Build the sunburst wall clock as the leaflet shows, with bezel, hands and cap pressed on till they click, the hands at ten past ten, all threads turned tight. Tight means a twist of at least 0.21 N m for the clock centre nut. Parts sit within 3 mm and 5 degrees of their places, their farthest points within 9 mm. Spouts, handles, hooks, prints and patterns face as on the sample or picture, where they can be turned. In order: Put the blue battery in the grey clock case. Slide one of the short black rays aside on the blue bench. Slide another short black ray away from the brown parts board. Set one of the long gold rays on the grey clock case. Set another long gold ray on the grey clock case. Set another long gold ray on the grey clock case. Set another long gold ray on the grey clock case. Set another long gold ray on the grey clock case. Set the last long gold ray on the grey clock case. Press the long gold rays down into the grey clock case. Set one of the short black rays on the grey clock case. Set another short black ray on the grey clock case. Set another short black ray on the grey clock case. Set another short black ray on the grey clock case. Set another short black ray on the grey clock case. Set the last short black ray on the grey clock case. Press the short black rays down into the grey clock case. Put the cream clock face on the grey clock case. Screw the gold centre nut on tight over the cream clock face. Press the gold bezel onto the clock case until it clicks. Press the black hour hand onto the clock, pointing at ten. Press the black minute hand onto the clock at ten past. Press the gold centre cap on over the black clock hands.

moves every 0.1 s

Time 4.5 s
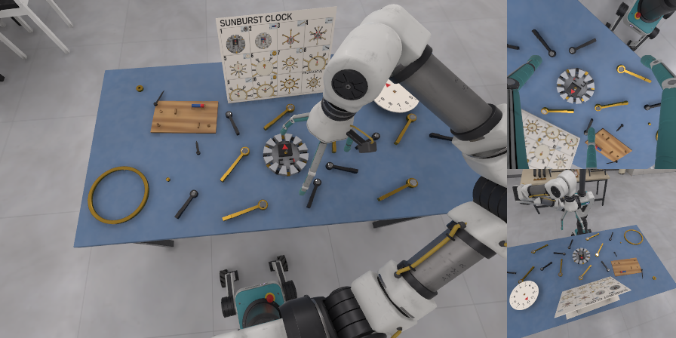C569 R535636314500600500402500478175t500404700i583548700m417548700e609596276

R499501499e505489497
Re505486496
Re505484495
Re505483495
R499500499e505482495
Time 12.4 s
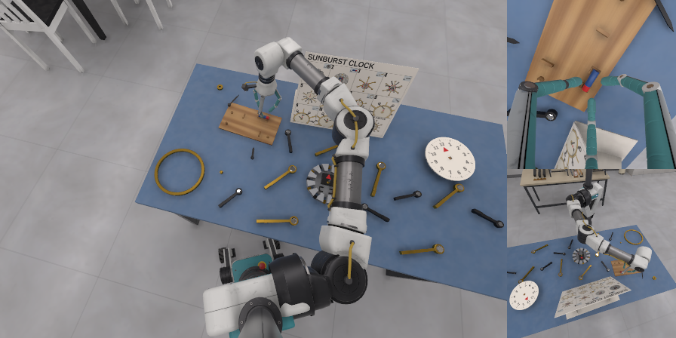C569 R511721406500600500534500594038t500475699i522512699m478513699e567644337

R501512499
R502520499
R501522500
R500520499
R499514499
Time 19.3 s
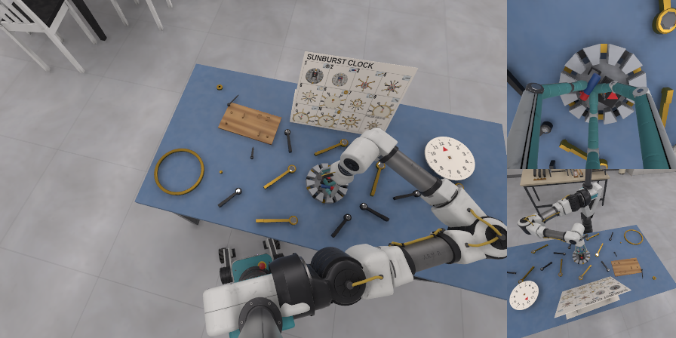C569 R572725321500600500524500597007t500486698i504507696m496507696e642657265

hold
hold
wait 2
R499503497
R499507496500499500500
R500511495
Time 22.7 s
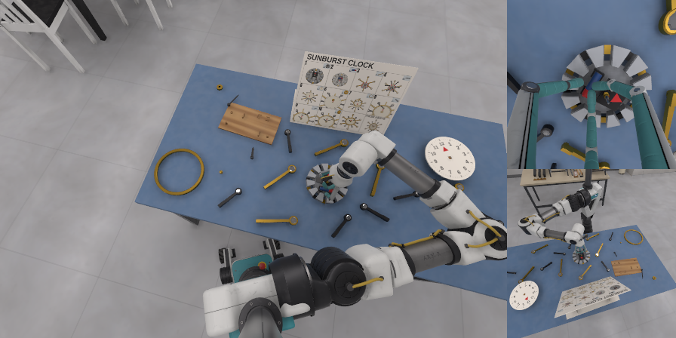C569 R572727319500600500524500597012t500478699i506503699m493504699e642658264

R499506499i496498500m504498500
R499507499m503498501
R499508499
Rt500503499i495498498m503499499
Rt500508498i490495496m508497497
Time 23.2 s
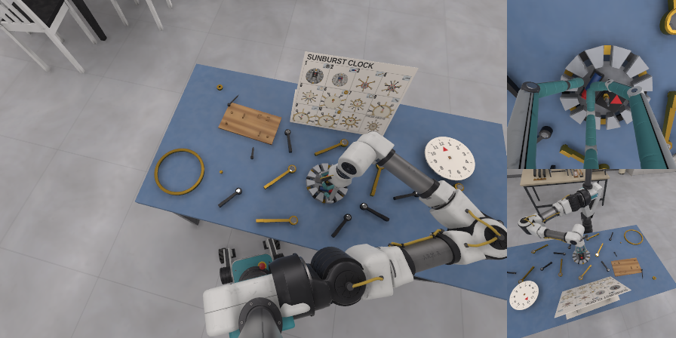C569 R572728320500600500524499597008t500479699i504501699m495501699e642658265

Rt500512497i485493494m514494494
hold
Ri487494495m513495495
R500504497t500503499
Rt500496502i496500500m504501500
R500502498t500495502i497501500m503501500
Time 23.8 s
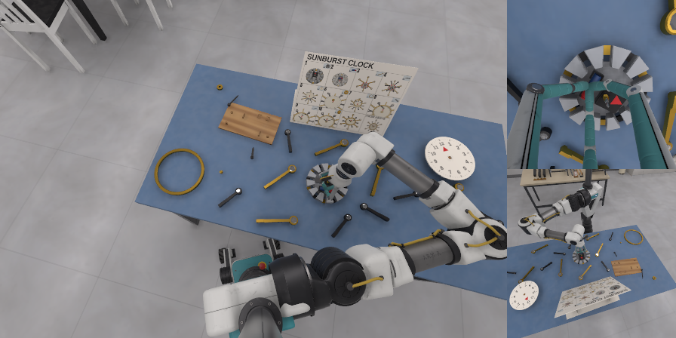C569 R573729320500600501524499597001t500488697i503498698m495499698e642658265

R500496498t500493502i505505501m496505501
R500488498t500492501i515511502m486511502
R501477498500501500500t500491501i520513502m482513502
R505471495
R516476490500504500500
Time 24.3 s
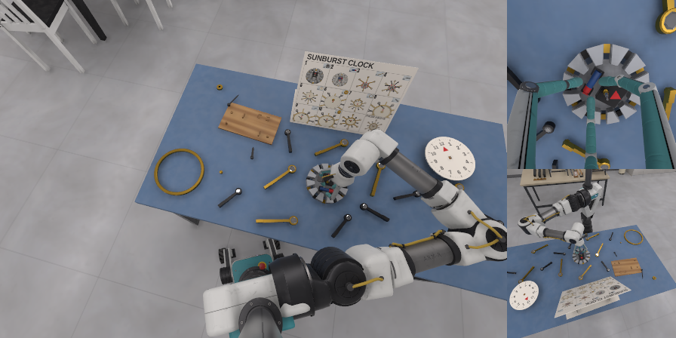C569 R573723319500600500525500597036t500475700i522511700m478511700e642658264

R530486483500507500500e506519456
R547494475500510500500i500501500m500501500e505531436
R560498468500513500500e502530419
R569500463500514500500m501500500
R572500462500515500500i499500500
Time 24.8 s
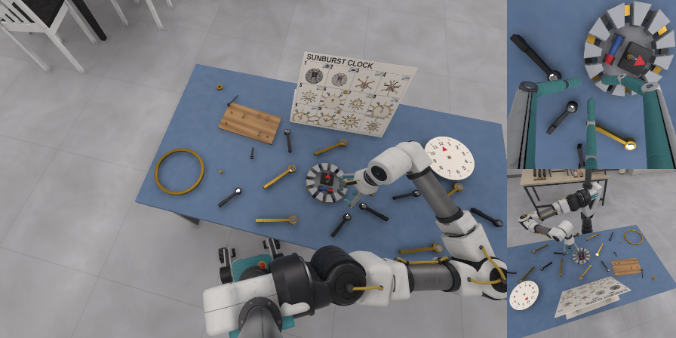C569 R592721310499600500538500592040t500475700i523513700m477513700e643668239

R568500464500514499500m501500500
R559501469499513499500
R543506477499509499500
R528508485499506499500
R515507492
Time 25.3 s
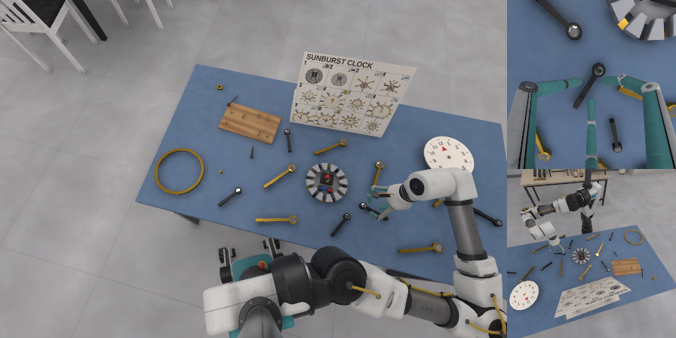C569 R614722299499600500552500585039t500475700i523513700m477513700e637673216

Re501457485
hold
hold
hold
hold
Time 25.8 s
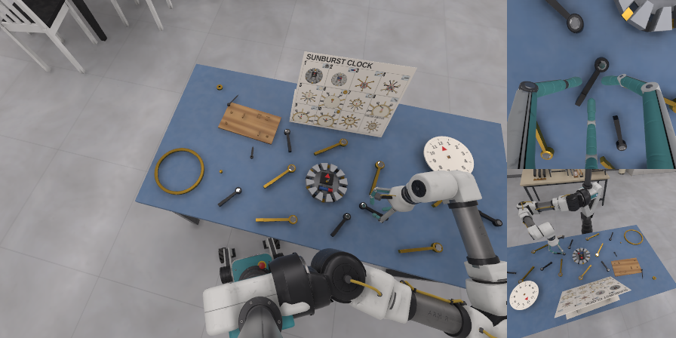C569 R617724298500600500554500584039t500475700i523513700m477513700e638662212

hold
R499506499
R499513499
R499519499500501500500
R500521499
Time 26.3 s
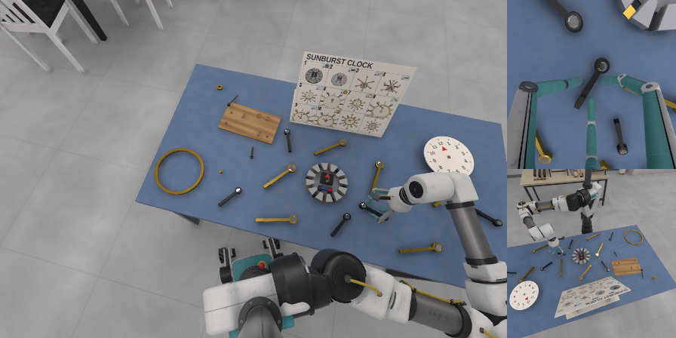C569 R617726298500600500554500584039t500475700i523513700m477513700e638662212

R499518499e499503496
R500514499e499504497
R499508499e499505498
hold
hold
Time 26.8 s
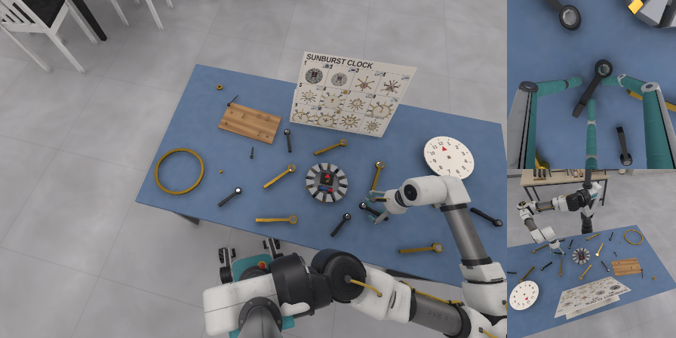C569 R617733298500600500554500584039t500475700i523513700m477513700e637663211

hold
hold
Rt500507499i493496499m507496499
Rt500512497
Rt500511497
Rt500510497
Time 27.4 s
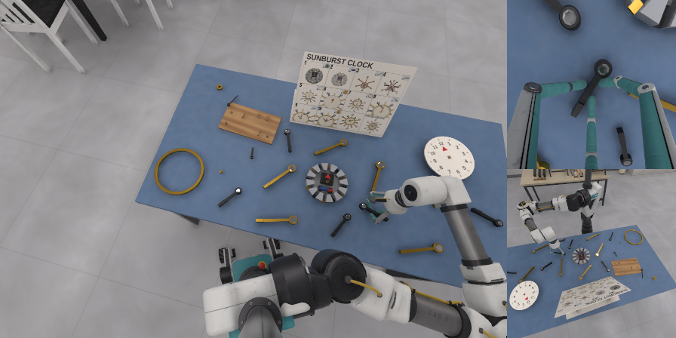C569 R617733298500600500554500584024t500484698i517509699m483510699e637663211

Rt500508498i499500500
Rt500507499
Rt500507499i499499501m501498501
Ri498497501m502496501
Ri498495500m503494500
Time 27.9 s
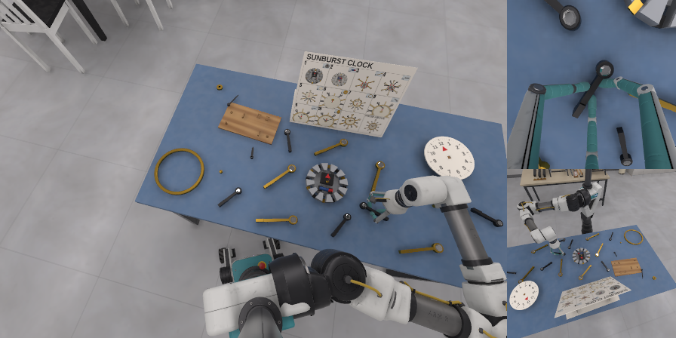C569 R617733298500600500554500584019t500491697i516511700m484511700e637663211

Ri498493499m504493499
Ri498492497m504491497
Ri499492497m502491497
hold
hold
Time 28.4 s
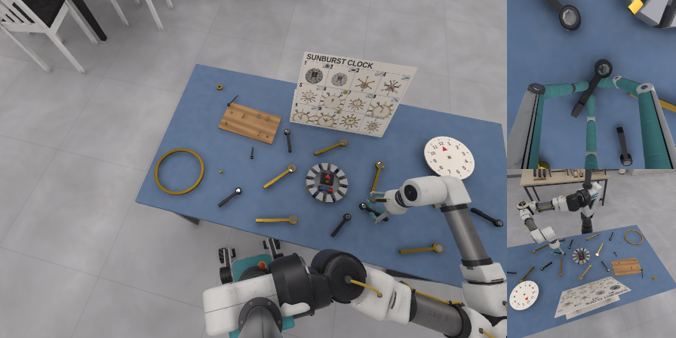C569 R617733298500600500554500584018t500489698i516508699m485508700e637663211

R499496499
R500494499
R503494500
R508496501
R512497501
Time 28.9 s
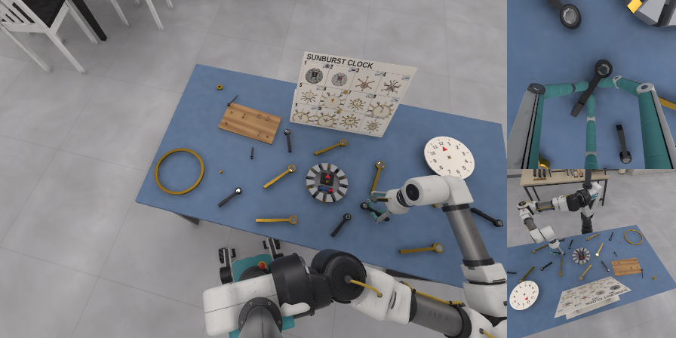C569 R617732298500600500554500584018t500489698i516508699m485508699e637662211

R514498501
R510500501
R505503500
R501503500501500499500
hold
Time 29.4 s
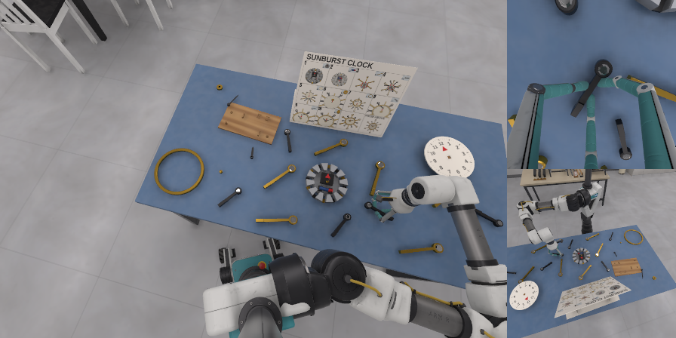C569 R622733298500600500554500584018t500489698i516508699m485508699e637662210

hold
R499499499500500500500
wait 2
Rt500504499i500501500m500501500
Rt500499500i499500500m500500501
Ri501500500m499500500
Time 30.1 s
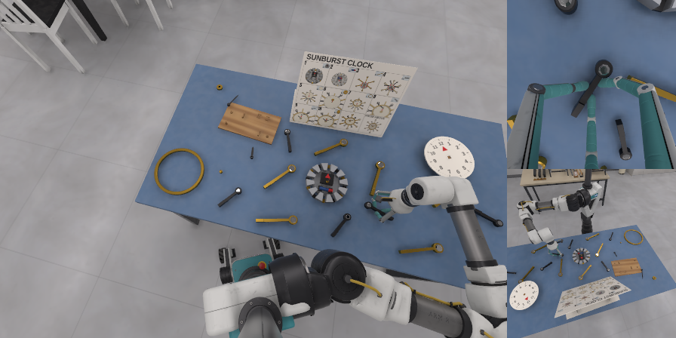C569 R622733298500600500554500584019t500489698i516510699m484510700e637662210

Rt500498500i502499500m498499500
R499498499t500498500i503500500m498500499
R499496499t500497500i503501500m497501500
R499491499t500491501i506504500m495503500e500502501
R498485500t500491501i504503500m496503500e500503502
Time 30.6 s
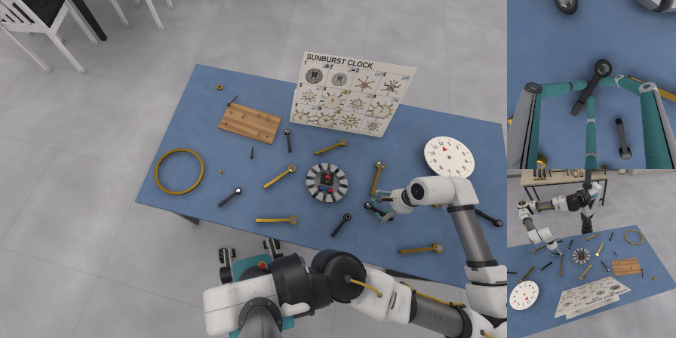C569 R622732298500600500554500584025t500484698i519510699m482510700e637662210

R497474502t500493501i502502500e502499504
R494467504500502500500t500497501e503498511
R486469512500504500500
R475478521500508500500t500499500
R462488535500511500500
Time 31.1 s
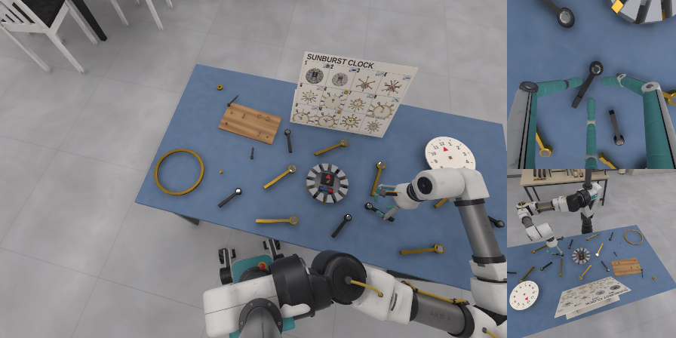C569 R620721300500600501557499582037t500475700i522512699m478512700e639660215

R451494545500515500500e515493568
R444498551500517500500e513493579
R441499554500518500500e508493585
R440499555500518500500
R440499555501519500500
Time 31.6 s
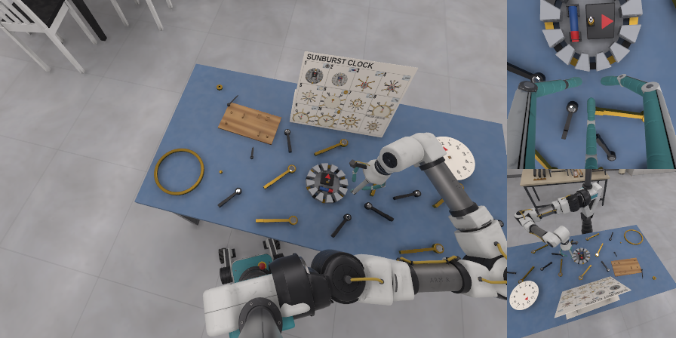C569 R599720319501600500573500568037t500475699i522512699m478512700e644657248

R439499554501519500500
R439498554501519500500
R439498554501519501500
R440498554501519501500e469491577
R440499554501519500500e464493573
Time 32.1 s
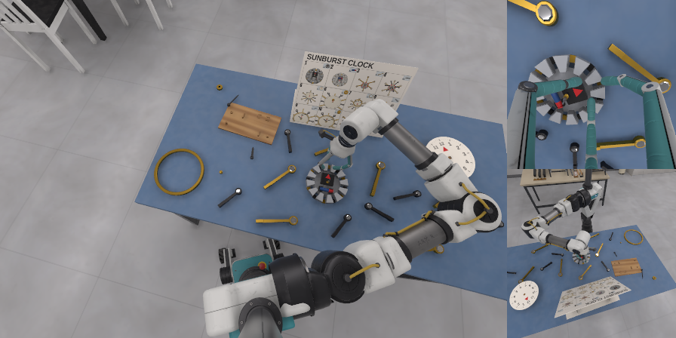C569 R572720344500600499590500544037t500475699i522512699m478512700e635654283

R440498554501518500500e459491569
R440499554501518500500
R441499553501518500500
R445500549501517500500
R452502544501515500500
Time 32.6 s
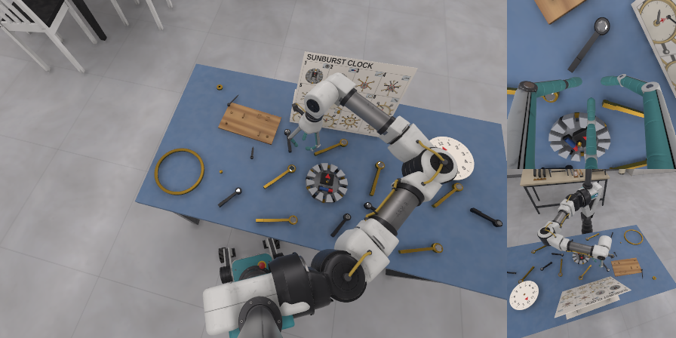C569 R550721366501600499598500521037t500475699i522512699m478512700e616652312

R464506532501511500500
R476508521502508500500
R487506510
R494503504
hold
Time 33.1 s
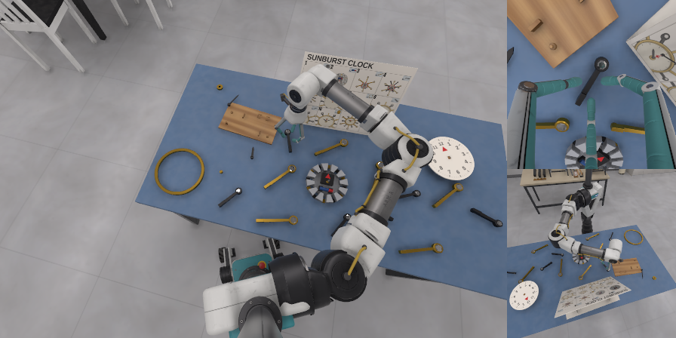C569 R538724377501600500600499507037t500475699i522512699m478512700e606652320

hold
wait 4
R500498498
hold
hold
R499499498
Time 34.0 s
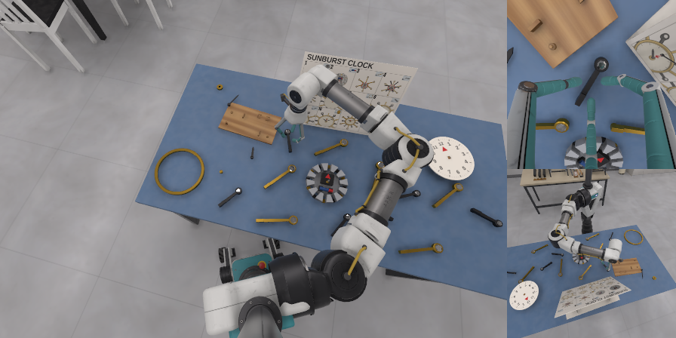C569 R538724377501600501600499507037t500475699i522512699m478512700e606652320

hold
hold
R499506499
R500513498
R500520498
R500521499500500501500e501506500
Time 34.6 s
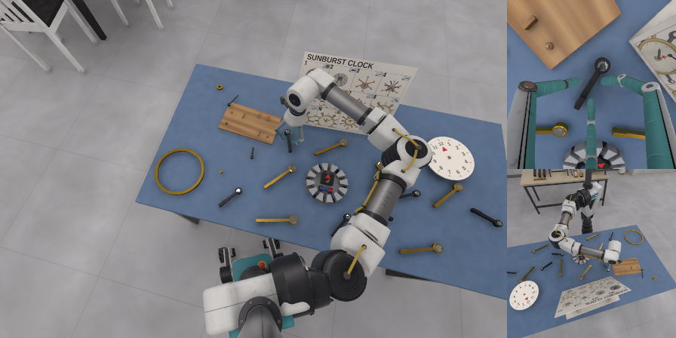C569 R538728377501600500600499508037t500475699i522512699m478512700e606654320

R499518499
R499514499
hold
hold
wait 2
Rt500505501i494497500m506497500
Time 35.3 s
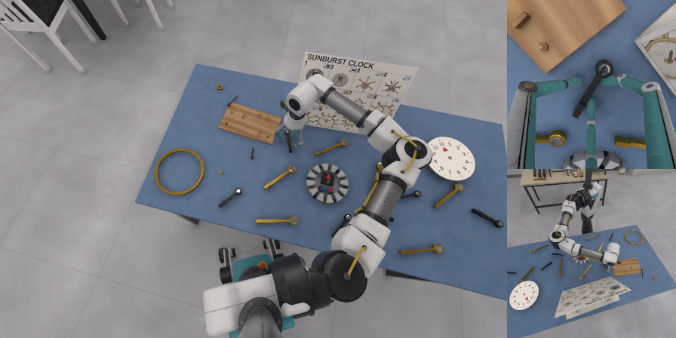C569 R538733376500600500600500507037t500475699i522512699m478512700e607655320

Rt500510498
Rt500511497i494497500m506497500
Rt500511497
Rt500508498
Rt500508499
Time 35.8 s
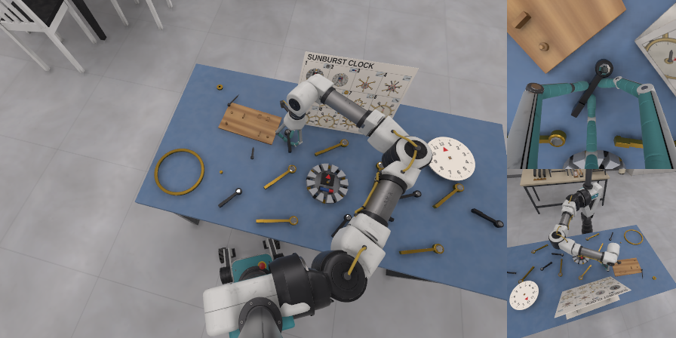C569 R538733376500600500600500507019t500489697i515510699m485510700e607655320

Rt500508498
Ri500497500m500497499
Ri500495500m500495499
Ri499493500m500493499
Ri499492499m501492499
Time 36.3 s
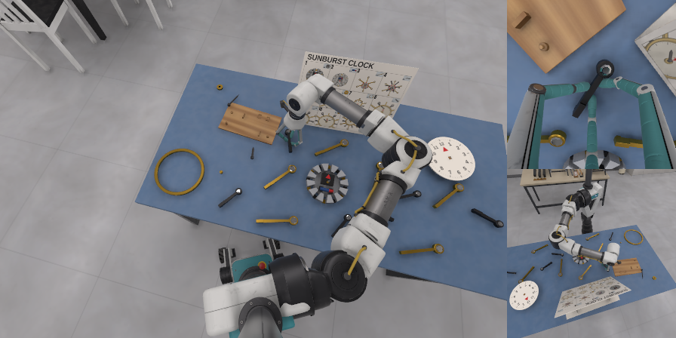C569 R538733376500600500600500507018t500491697i515510700m484510700e607655320

Ri499491498m501491498
hold
hold
R499497499
R500494499
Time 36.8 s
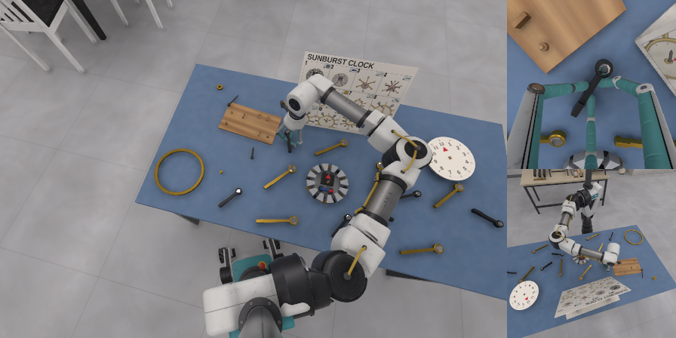C569 R538733376500600500600500507018t500489697i515508700m484508699e607655320

R503494498
R507495498
R516497496
R523498496
R525498496
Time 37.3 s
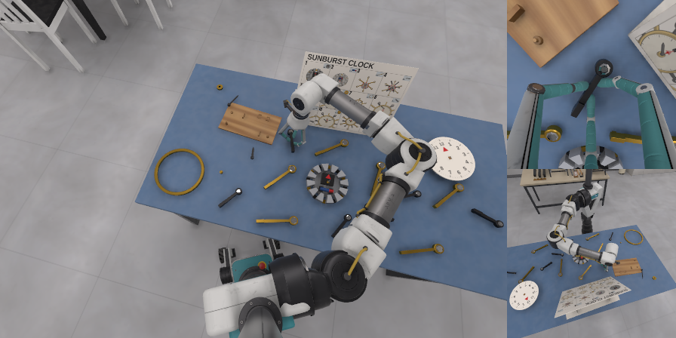C569 R541731376500600500600500508018t500489697i515508700m484508699e610654317

R521499496
R512501497
R504503498
hold
R499501499
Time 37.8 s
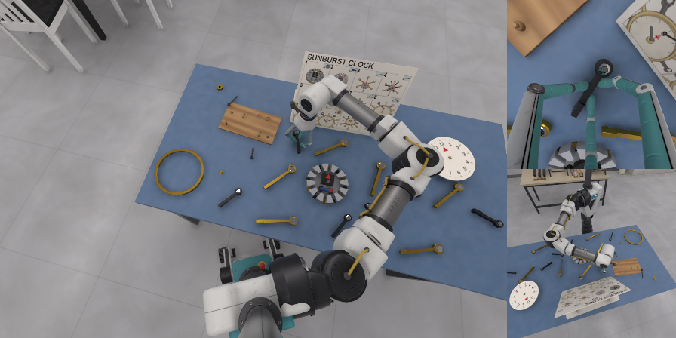C569 R548732375500600500600500508018t500489697i515508700m484508699e613655314

hold
hold
hold
Rt500504499i500501500m500501500
R499499499t500501500i500500501m501500500
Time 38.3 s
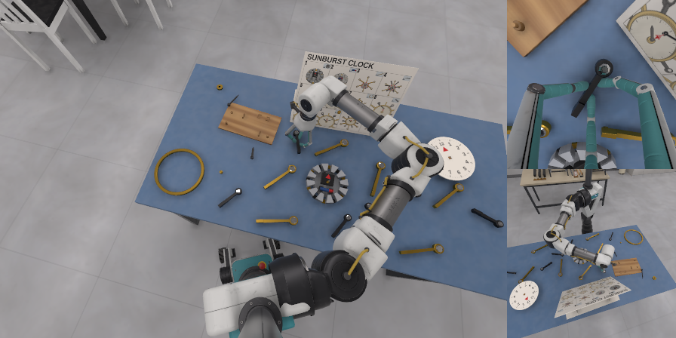C569 R548733375500600500600500508019t500489697i515509700m484509699e613655314

Rt500499500i501500500m499500500
Rt500498500i502499500m498499500
R500498499t500497500i503500500m497500500
R500496499t500497500i503501500m497501500
R500491499t500491501i505503500m494503500
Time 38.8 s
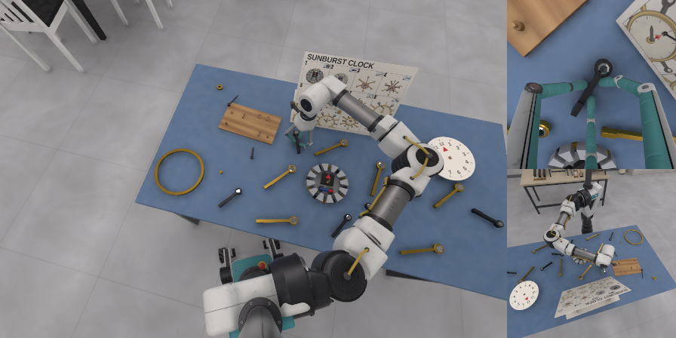C569 R548732375500600500600500508025t500484698i518510700m481510699e613655314

R500485499t500491501m496503500
R503477498500504500500t500493501
R509473497500509500500t500497501
R520477495500519500500t500498501
R531485492500529499500i500501500
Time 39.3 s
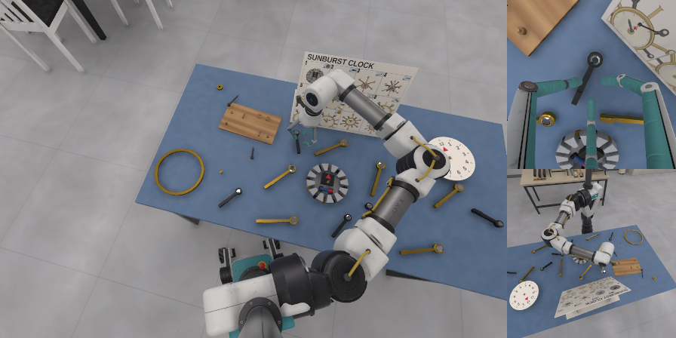C569 R552724375500600500600500495037t500475699i522512700m478512699e615653312

R544493490500540499500
R553496488500548500500
R559498487500553500500
R559498486500554500500e528500463
R554499488500551500500
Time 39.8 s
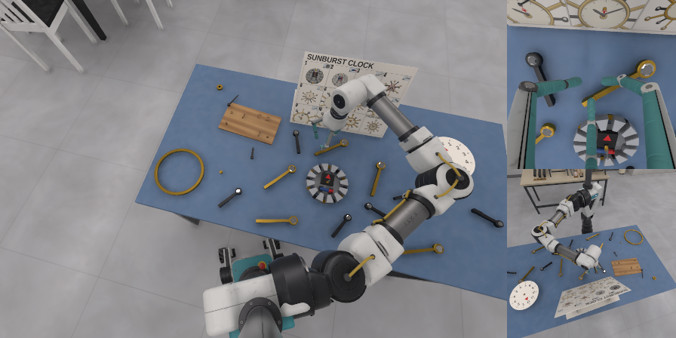C569 R574723370500600500573500432038t500475699i522513700m478512699e626653299

R547499489500545500500
R535499492500534500500
R524499494499523499500
R512498496
R505498498500505499500
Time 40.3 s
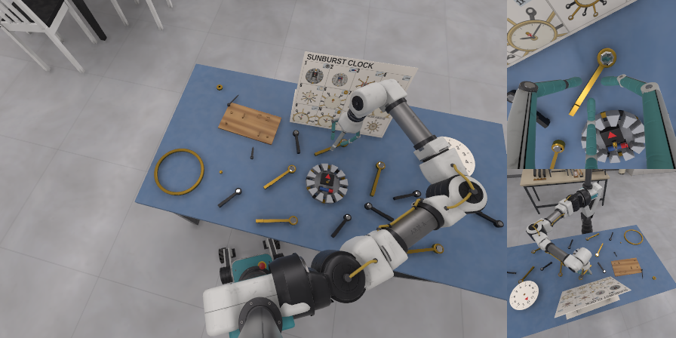C569 R586723368500600500540500408038t500475699i522513700m478512699e631653291

hold
hold
hold
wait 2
R499506498
R499513498
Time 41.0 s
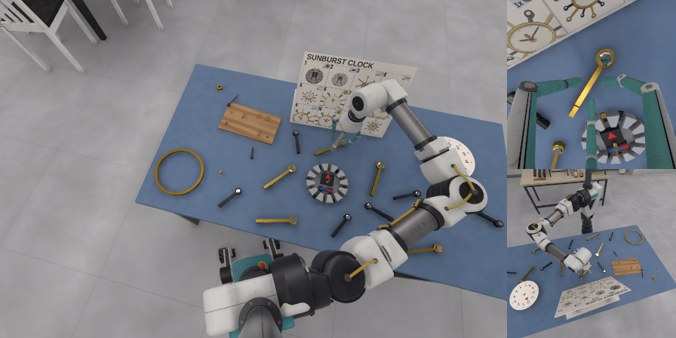C569 R587724368500600500540500408038t500475699i522513700m478512699e632653291

R499520498
R499521498
R499518498
R499514498
R499508499
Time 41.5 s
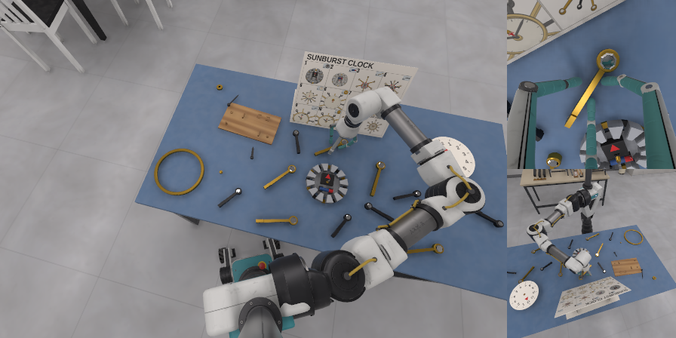C569 R587732367500600500540500408038t500475699i522513700m478512699e632655290

hold
hold
hold
Rt500504501i501501500m506497500
Rt500511497i499499499
Rt500511497i494496500m506497500
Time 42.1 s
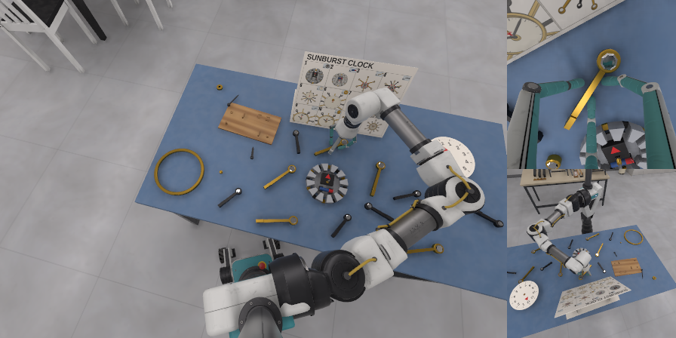C569 R586733368500600500540500408032t500480699i522513700m482510699e632655291

Rt500511497
Rt500508498i494497500m503498500
Rt500508498i495497499
Rt500508498i495497499
Rt500508498i494495499
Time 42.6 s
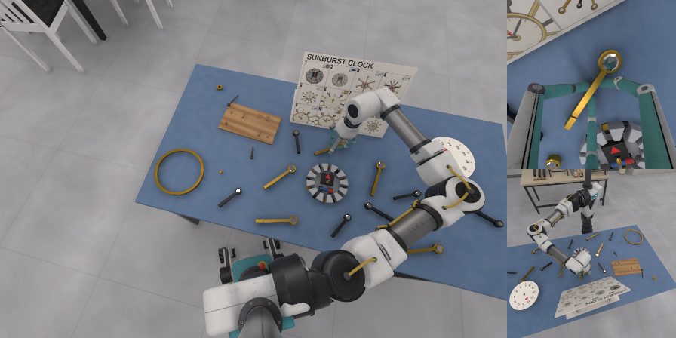C569 R587733368500600500540500408018t500491696i515510700m485510700e632655291

Ri495494499m502496499
Ri495493498m502495499
Ri496492498m502494499
Ri497491497m502493498
hold
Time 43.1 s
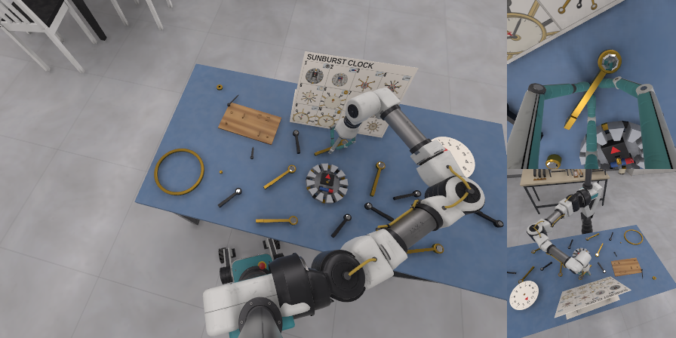C569 R587733368500600500540500408017t500490697i515509700m485509700e632655291

hold
hold
R499493499
R499486499
R499479498500496501500
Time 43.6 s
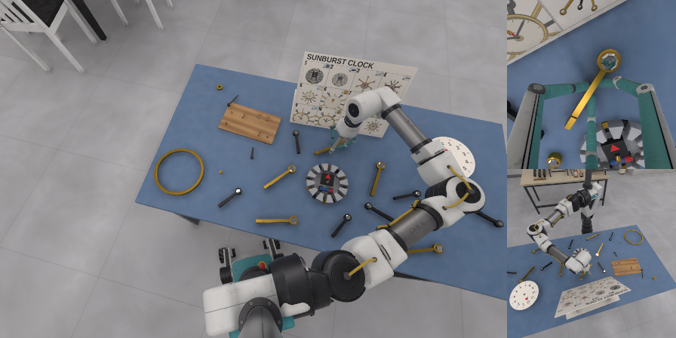C569 R586731368500600500540500408017t500490697i515508699m485509699e632655290

R498476497499491501500
R497480495499481502500
R496487493498471502500
R495494491497459503500
R495498489496452503500
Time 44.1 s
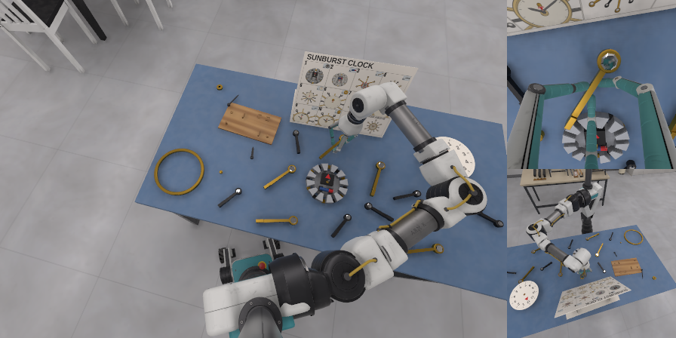C569 R586725366498600498565500424017t500490697i515508699m485509699e632654290

R494500490496452503500e498497504
R494502491497457503500e497498505
R496505493497467502500
R497508494498477501500
hold
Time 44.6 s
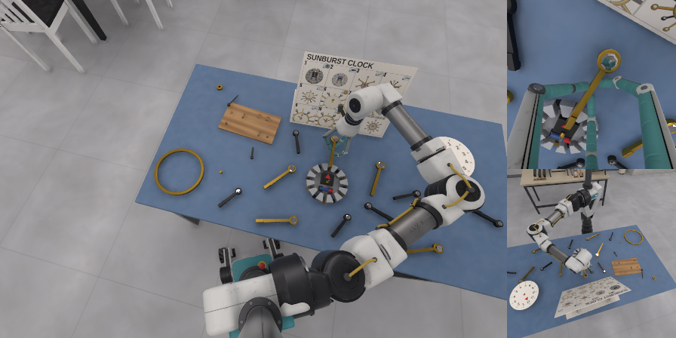C569 R584727362497600491596500471017t500490697i515508699m485509699e631654292

R498503498500494500500
hold
R499499499
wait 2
R499500499499500498500
R498503500499500497500
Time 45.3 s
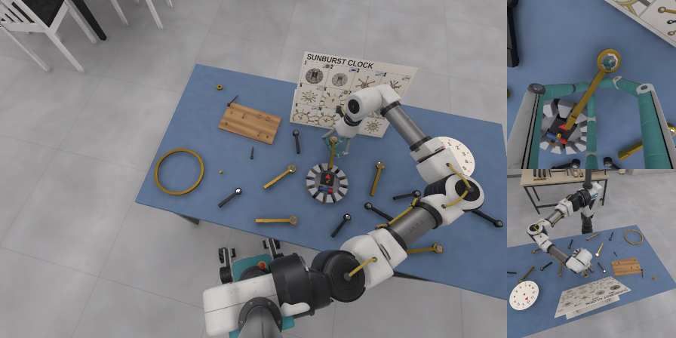C569 R584728362498600491597500476017t500490697i515508699m485509699e631654292

R498505500499500497500
R498506500
R499504499
R499503499
hold
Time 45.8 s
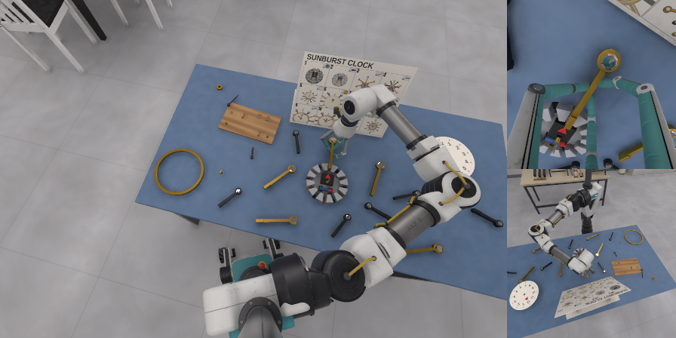C569 R583731362501599490597497476017t500490697i515508699m485509699e630655294

hold
hold
R500499499t500506498i500501500m500500501
Rt500502499i500501500m500500501
Rt500499500m499500500
Rt500498500i501499500m499499499
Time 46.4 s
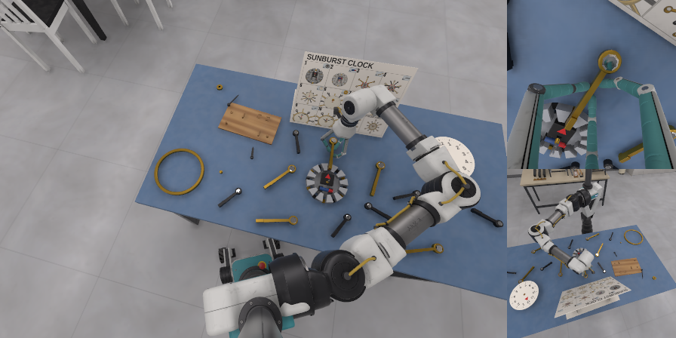C569 R584731363501599490597497476019t500490697i515511700m484511700e630655294

R499498498t500497500i502499500m498500499
R499496498t500497501i503500500m497501500
R499491498t500493501i506502500m495502500
R500485498t500490502i505503500
R504479496500501500500t500491502i503502500
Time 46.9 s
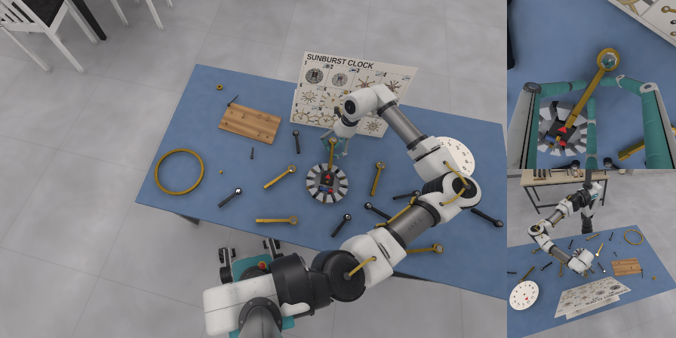C569 R584729362501600490597497476032t500481698i521512700m479512699e630655293

R510477492t500494501
R524482483501503500500
R537489474502505500500
R552495465504507500500m499500500
R561497459504508500500
